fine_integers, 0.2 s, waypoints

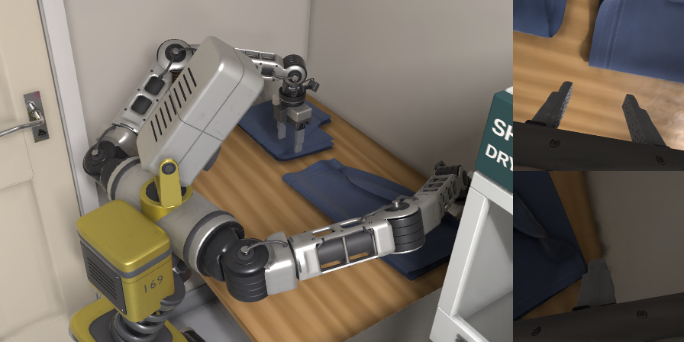R 728 -341 895, 66 -13 -74, 72 -14 68, 0. L 527 117 971, 0 0 -100, -20 -98 0, 65. Base. Camera -517 -805 1900, 57 57 -60, 71 -70 1
72769,-34075,89462,19280,15906,6189,0,52741,11701,97142,-31216,3188,-52,6482,0,0,0

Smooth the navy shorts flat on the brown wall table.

72558,-33847,89831,19362,15956,6097,0,52634,11824,97110,-31240,3123,-18,6482,21,1,0
